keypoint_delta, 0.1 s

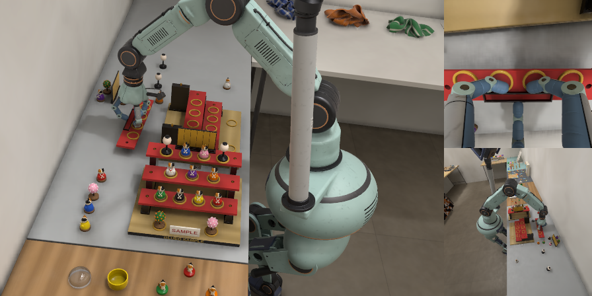R -176 1032 1357, 0 100 -1, -61 0 -80, 33, tips 0 -25 132, 21 11 132, -21 12 132. Base. Camera 1808, 7 63 77, 99 -11 0

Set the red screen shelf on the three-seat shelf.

R512457500493500490511500513t500505497i492497496m508494496 B500500500
